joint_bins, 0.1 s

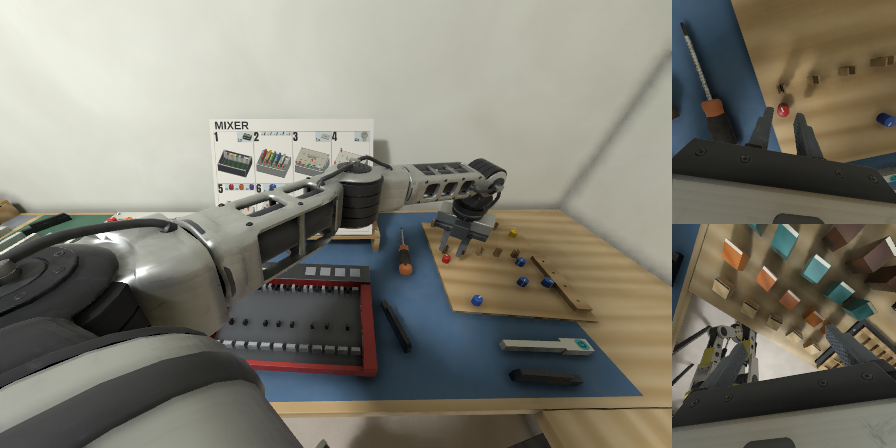R joints 34 101 -13 119 -71 104 -153, 293 -407 247, 0 0 -100, 0 -100 0, 110. L joints 83 5 -89 36 -98 81 39, 623 100 56, 10 2 -100, 13 -99 0, 30. Torso joints 391. Base. Head 40 37. Camera 106 56 458, 61 51 -61, 64 -77 0

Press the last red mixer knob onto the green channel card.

128 128 128 128 128 128 128 255 126 128 128 128 128 126 124 68 128 128 128 128 128 128
